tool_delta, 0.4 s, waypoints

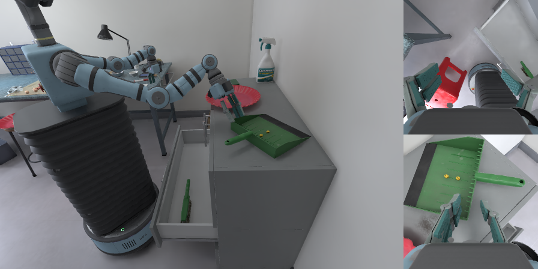R 105 402 693, 40 81 -42, -72 0 -70, 42. L -357 479 1331, 0 100 0, 67 0 -75, 120. Camera 1028, -5 57 82, 100 8 0

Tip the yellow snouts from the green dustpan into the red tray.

R532520491523496462500 L500500500500500500500
